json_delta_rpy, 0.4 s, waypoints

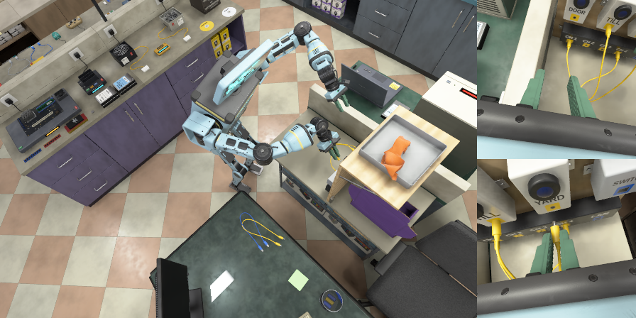R 689 3 272, 62 -18 -76, -29 -96 -1, 12. L 616 247 352, 64 -18 -75, -28 -96 -1, 34. Base. Camera 787 -759 1677, -34 32 -88, 85 51 -14

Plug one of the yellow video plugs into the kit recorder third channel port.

{"right": {"position": {"x": 7.6, "y": -3.5, "z": -0.1}, "rotation": {"roll": -0.3, "pitch": -0.1, "yaw": 0.4}, "grip": 0.00}, "left": {"position": {"x": 0.0, "y": -0.1, "z": 0.0}, "rotation": {"roll": -0.2, "pitch": 0.3, "yaw": -0.4}}, "base": {"forward": -0.1, "left": -0.2, "turn_left": 0.0}}
